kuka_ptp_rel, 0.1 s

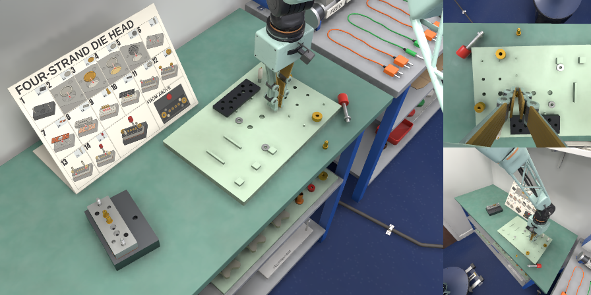R joints 27 54 86 0 40 -19, 826 -399 49, 0 0 -100, 13 99 0, 8. Torso joints 148. Camera 294 377 1041, 42 -44 -79, -72 -69 0

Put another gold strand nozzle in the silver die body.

PTP_REL {A1 -0.54, A2 -0.62, A3 0.55, A4 -0.03, A5 0.08, A6 0.56}
GRIP(0.0)
